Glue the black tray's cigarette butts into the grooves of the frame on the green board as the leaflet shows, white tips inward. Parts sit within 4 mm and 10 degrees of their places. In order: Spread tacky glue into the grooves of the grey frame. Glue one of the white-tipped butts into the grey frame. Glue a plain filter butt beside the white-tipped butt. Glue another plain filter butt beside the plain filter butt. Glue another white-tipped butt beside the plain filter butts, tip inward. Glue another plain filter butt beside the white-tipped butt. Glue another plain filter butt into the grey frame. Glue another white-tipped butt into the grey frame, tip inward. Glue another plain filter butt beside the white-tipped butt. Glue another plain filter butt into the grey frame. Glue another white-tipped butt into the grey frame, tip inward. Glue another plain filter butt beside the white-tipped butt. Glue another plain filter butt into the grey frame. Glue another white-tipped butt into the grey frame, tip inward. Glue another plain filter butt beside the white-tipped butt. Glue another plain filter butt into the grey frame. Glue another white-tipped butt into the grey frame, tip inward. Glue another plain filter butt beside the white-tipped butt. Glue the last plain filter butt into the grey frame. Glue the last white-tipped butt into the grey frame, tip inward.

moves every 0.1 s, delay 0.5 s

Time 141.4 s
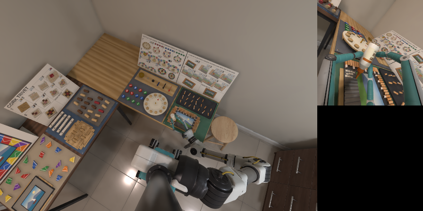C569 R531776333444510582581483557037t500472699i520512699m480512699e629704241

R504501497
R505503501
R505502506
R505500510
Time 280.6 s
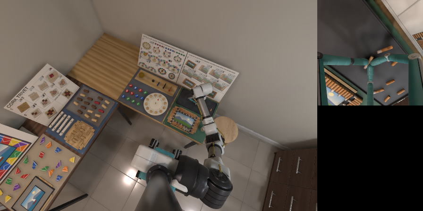C569 R582797370500600500598499480004t500489667i506504668m495504668e585726278

hold
hold
R496495495500493499500
R491491488500484498500
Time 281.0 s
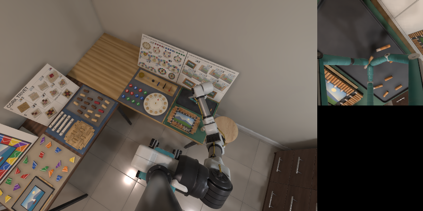C569 R582792370500600500598500480004t500489667i506504668m495504668e586725279

R484487478501467497500
R478485468501453496500e526502473
R473485460502441495500e533500466
R471488455503434494500e538497463
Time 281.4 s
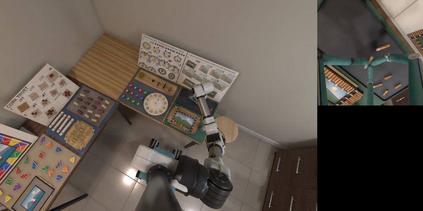C569 R582791370501600500598499480004t500489667i506504668m495504668e586725279

R470492453503431495500e540494461
R469494452504430495500e541489461
R469497451504429497500
R469498451505429498500
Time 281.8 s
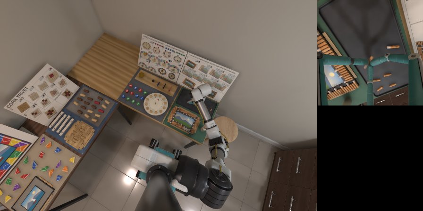C569 R578787363504600502598495518004t500489667i506504668m495504668e590726273

R471498452505429499500
R472499453506430500500
R473501456506432501500
R474504458505435502500
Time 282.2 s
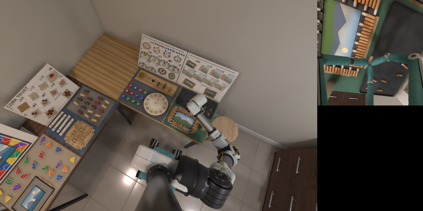C569 R569785349506599512556487582003t500489667i506504668m495504668e603725261

R477509463504441503500
R480515468504449503500
R484521475503461503500
R488524482502472502500e507493495
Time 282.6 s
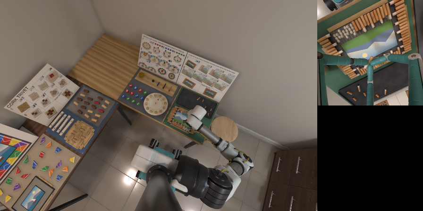C569 R559785334495598519479480596003t500489667i506504668m495504668e615719249

R493522489501483501500
R496516495500491501500
R498509498
hold
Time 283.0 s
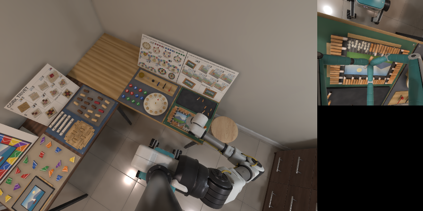C569 R550788322481597516426475562003t500489667i506504668m495504668e623712242

hold
hold
hold
hold
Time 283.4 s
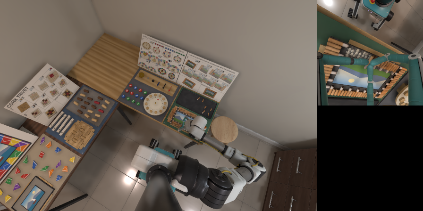C569 R548795318476596513415473546003t500489667i506504668m495504668e624711241

hold
Rt500503499i498498497m503498497
Rt500499500i503501499m497501499
Rt500496501i507503500m493503500
Rt500495501i508503500m492503500
Ri506503501m494503501
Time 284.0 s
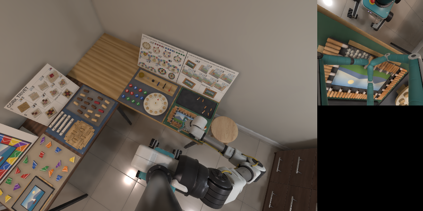C569 R548796318476596513415473546003t500489667i506504668m495504668e624711241

Ri502501500m497502500
R500493501
R502485504500499499500
R512475515500499498500
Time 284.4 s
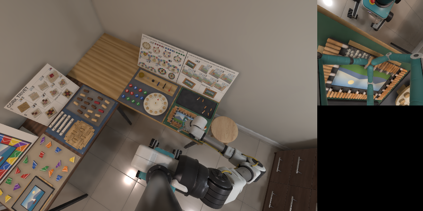C569 R548796318476596513415473546008t500488667i508505667m492505667e624711241

R523470529499498496500
R535474544497498494500
R543482555496498493500
R549490561496498492500
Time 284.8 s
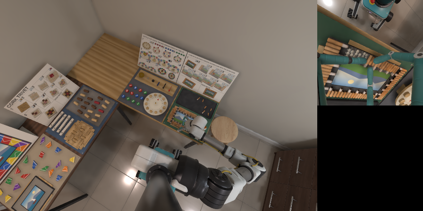C569 R548795318476596513415473546019t500484668i514508667m486508667e624711241

R551494564496497492500
R552498564496497492500
R552501565496497492500
R551504563497498492500
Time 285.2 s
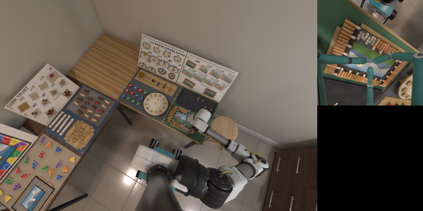C569 R556787328480597511413477544019t500484668i514508667m486508667e626707247

R549506561497498492500
R543509553498498492500
R536511544498498493500
R526511531
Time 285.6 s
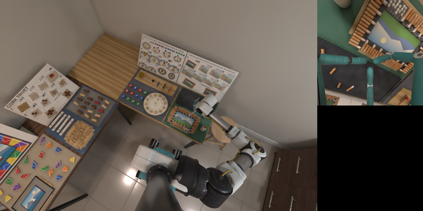C569 R574786349488599505410487542019t500484668i514508667m486508667e624702262

R517510521500499496500e484496521
R510506512
hold
hold
